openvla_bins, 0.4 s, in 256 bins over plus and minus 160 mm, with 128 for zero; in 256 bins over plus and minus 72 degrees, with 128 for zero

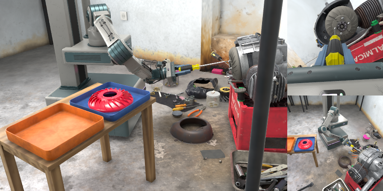R 246 -148 1681, 96 -17 -21, -1 78 -63, 31. Base. Camera 952, -6 -91 -42

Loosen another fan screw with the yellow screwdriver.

128 127 129 215 112 108 49 128 128 128
